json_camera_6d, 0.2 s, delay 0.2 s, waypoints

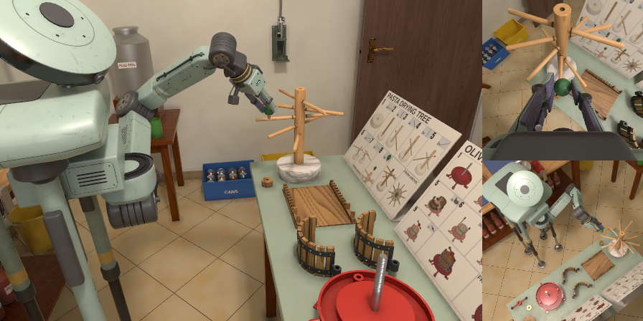R 82 -170 1094, 53 46 71, 67 29 -68, 30. Base. Camera 648, -5 -89 -45
{"arm": {"position": [0.082, -0.170, 1.094], "rotation": [0.524, -0.838, 0.156, 0.670, 0.291, -0.683], "gripper": 0.030}, "base": [0.000, 0.000, 0.000]}

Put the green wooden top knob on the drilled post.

{"arm": {"position": [0.141, -0.257, 1.116], "rotation": [0.478, -0.864, 0.157, 0.715, 0.279, -0.641], "gripper": 0.000}, "base": [0.000, 0.000, 0.000]}
